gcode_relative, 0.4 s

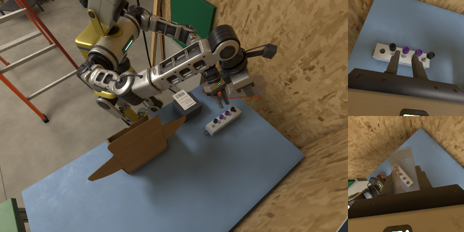R 647 -189 1233, 53 23 -82, 40 -92 0, 44. L 619 -90 982, 59 -43 -68, -59 -81 0, 29. Base. Camera 533 -597 1656, -16 48 -86, 95 30 -1

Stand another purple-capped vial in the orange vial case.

T1 G91 G1 X0.0 Y0.0 Z0.0 A0.0 B0.0 C0.0 S33.6
T2 G91 G1 X12.8 Y-9.2 Z-14.2
